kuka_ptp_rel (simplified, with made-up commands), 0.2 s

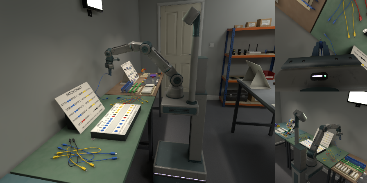R joints -15 37 -22 68 -4 66 -39, 701 -33 287, 19 -28 -94, -60 73 -34, 11. Torso joints 520. Base. Camera 34 1477 639, 24 -92 -32, -97 -24 -5

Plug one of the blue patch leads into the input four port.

PTP_REL {A1 -0.46, A2 -6.01, A3 -2.09, A4 1.01, A5 5.50, A6 -1.32, A7 6.31}
GRIP(7.0)
